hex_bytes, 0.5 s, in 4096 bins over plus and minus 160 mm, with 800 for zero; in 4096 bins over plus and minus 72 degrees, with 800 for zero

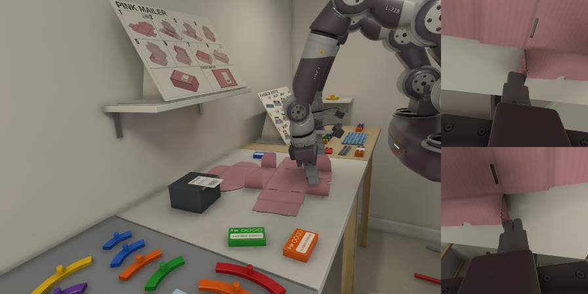R 349 319 952, 9 96 -26, 41 20 89, 0. L 246 319 725, 25 96 11, 38 -20 90, 0. Base. Camera 1181, -2 27 96, 100 8 0

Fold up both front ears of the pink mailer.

82B6139B68019067E5F258309EF9B080B8FC819FF2800800800
